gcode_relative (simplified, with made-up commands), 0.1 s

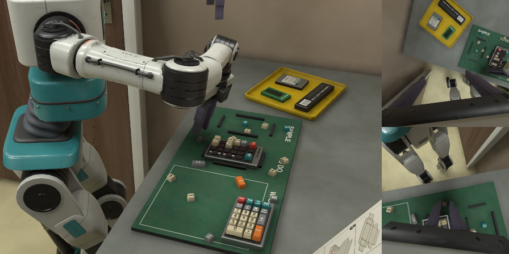R 389 -115 858, -17 18 -97, 72 69 0, 24. L 479 180 1100, 0 0 -100, 0 -100 0, 128. Base. Camera 182 -1251 1580, 13 84 -53, 99 -15 1

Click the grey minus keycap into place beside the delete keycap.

T1 G91 G1 X-1.4 Y0.3 Z-2.4
